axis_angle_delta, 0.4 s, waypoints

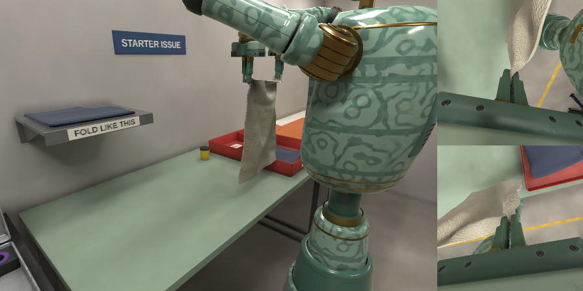R 347 -123 485, 1 0 -100, -1 -100 0, 5. L 346 98 483, 0 0 -100, -100 1 0, 3. Base. Camera -193 850 554, 63 -70 -32, -75 -67 -1

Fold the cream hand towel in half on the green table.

right position: -2.4 2.5 -0.1; rotation: 0.13 0.25 0.96 0.7; gripper: 0.7
left position: -2.1 2.9 -0.3; rotation: 0.09 0.28 0.96 1.0; gripper: 0.1
